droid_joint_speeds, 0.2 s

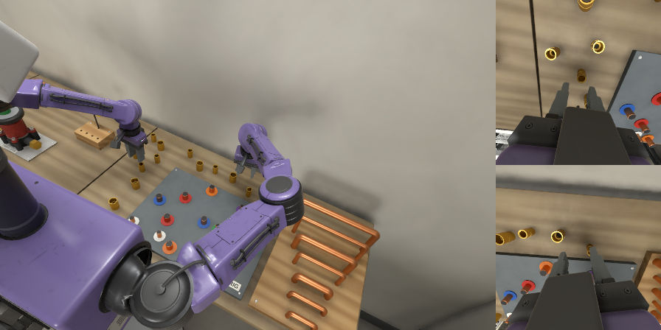R joints 98 28 64 69 -56 -77 47, 635 -182 959, 12 3 -99, 23 -97 0, 43. L joints 99 48 64 99 -62 -83 69, 511 225 940, -1 0 -100, -7 -100 0, 36. Torso joints 826. Base. Camera -39 -369 1741, 66 18 -73, 40 -91 14

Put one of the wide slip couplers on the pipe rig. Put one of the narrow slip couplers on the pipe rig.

[-0.24, -0.53, -0.07, -0.48, -0.16, 0.23, 0.62, 0.54, -0.26, -0.09, 0.13, -0.18, -0.13, 0.05, 0.15, 0.62, 0.014, 0.000, 0.000, 0.00]
